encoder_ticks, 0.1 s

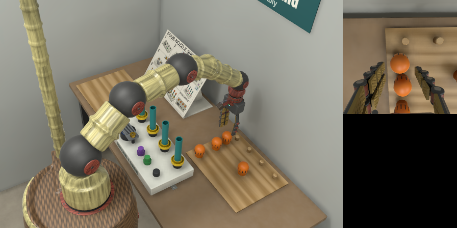R joints -24 55 22 51 0 53 9, 731 308 859, -2 -1 -100, 26 -97 0, 61. Torso joints 295. Base. Camera 27 -809 2144, 25 68 -69, 95 -31 4
1779,2675,2295,2630,2050,2647,2145,61,295,0,0,2048

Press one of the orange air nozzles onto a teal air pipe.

1779,2681,2296,2627,2046,2637,2147,61,295,0,0,2048
